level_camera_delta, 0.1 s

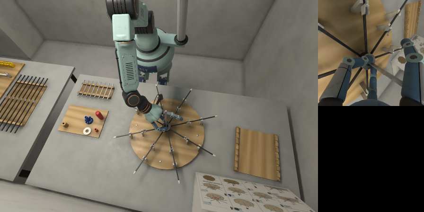R -2 844 351, 60 78 -19, 33 -45 -83, 58, tips 0 -3 141, 71 41 147, -18 19 143. Base. Camera 929, -5 88 47, 100 5 0

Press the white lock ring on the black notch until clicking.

R507519498502502500507t500490505i499499500m496496502 B500500500
